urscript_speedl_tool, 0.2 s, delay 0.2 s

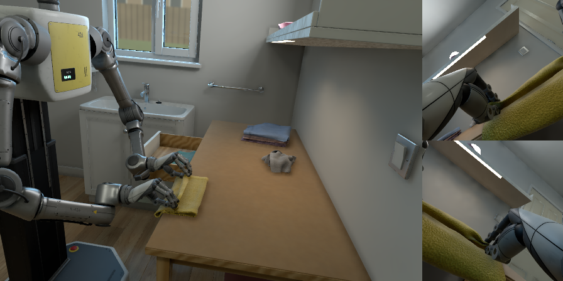R -83 527 847, 88 47 -12, 46 -88 -7, 1, tips 16 34 133, 25 52 135, 3 51 136, -12 51 131. L -53 527 1072, 88 46 -12, -46 89 7, 0, tips 16 -33 133, 25 -48 134, 8 -51 135, -11 -51 132. Base. Camera 1363, 3 33 94, 100 -8 0

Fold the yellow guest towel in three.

speedl(in_tool([-0.001, -0.001, -0.019, -0.03, 0.03, -0.03]), a=5) # right
rq_move(255) # right
set_thumb([0.000, 0.000, 0.000]) # right
set_index([0.000, 0.000, 0.000]) # right
set_middle([0.000, 0.000, 0.000]) # right
set_ring([0.000, 0.000, 0.000]) # right
speedl(in_tool([0.002, 0.003, -0.018, 0.00, 0.00, 0.00]), a=5) # left
rq_move(255) # left
set_thumb([0.000, 0.000, 0.000]) # left
set_index([0.000, 0.000, 0.000]) # left
set_middle([0.000, 0.000, 0.000]) # left
set_ring([0.000, 0.000, 0.000]) # left
set_base([0.000, 0.000, 0.00])
